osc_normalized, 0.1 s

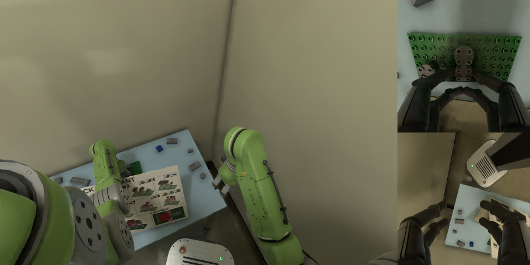R 344 -53 312, 0 0 -100, -77 63 0, 60, tips 18 -38 146, 18 37 147, -18 37 147, -18 -38 147. L 384 461 28, -8 -4 -100, 54 -84 -1, 26, tips 19 20 146, 18 -22 146, -18 -6 142, -18 6 142. Base. Camera 104 14 932, 57 10 -81, 17 -99 0

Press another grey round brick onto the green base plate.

[0.000, 0.000, 0.000, 0.000, 0.000, 0.000, 0.05, 0.000, 0.000, 0.000, 0.000, 0.000, 0.000, 0.000, 0.000, 0.000, 0.000, 0.000, 0.000, -0.002, 0.000, 0.001, -0.001, 0.002, -0.006, 0.54, 0.000, 0.008, -0.004, 0.000, -0.008, -0.006, 0.000, -0.006, -0.002, 0.000, 0.007, 0.000, 0.000, 0.000, 0.000]
